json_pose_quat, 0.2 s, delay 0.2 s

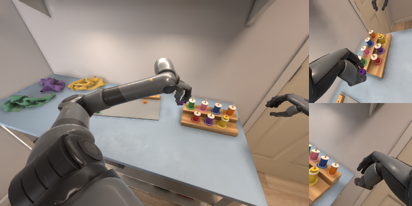R 758 -81 180, 23 44 -87, 72 53 46, 23, tips 17 27 123, 25 66 125, 6 66 125, -14 67 121. L 565 265 157, 2 0 -100, -96 28 -2, 19, tips 17 -28 124, 25 -65 124, 6 -64 125, -13 -40 62. Base. Head 41 40. Camera 114 56 547, 58 50 -64, 66 -75 0
{"right": {"position": [0.758, -0.081, 0.180], "rotation": [0.011, 0.413, 0.873, 0.258], "gripper": 0.023, "thumb": [0.017, 0.027, 0.123], "index": [0.025, 0.066, 0.125], "middle": [0.006, 0.066, 0.125], "ring": [-0.014, 0.067, 0.121]}, "left": {"position": [0.565, 0.265, 0.157], "rotation": [0.008, -0.599, 0.801, -0.009], "gripper": 0.019, "thumb": [0.017, -0.028, 0.124], "index": [0.025, -0.065, 0.124], "middle": [0.006, -0.064, 0.125], "ring": [-0.013, -0.040, 0.062]}, "base": [0.000, 0.000, 0.000], "head": [0.715, 0.697]}

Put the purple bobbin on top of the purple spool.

{"right": {"rotation": [0.011, 0.412, 0.873, 0.259], "ring": [-0.015, 0.067, 0.121]}, "left": {"position": [0.617, 0.176, 0.175], "rotation": [0.008, -0.595, 0.803, -0.008], "gripper": 0.004, "thumb": [0.017, -0.033, 0.123], "index": [0.025, -0.063, 0.124], "middle": [0.006, -0.062, 0.124], "ring": [-0.013, -0.040, 0.063]}, "head": [0.714, 0.697]}
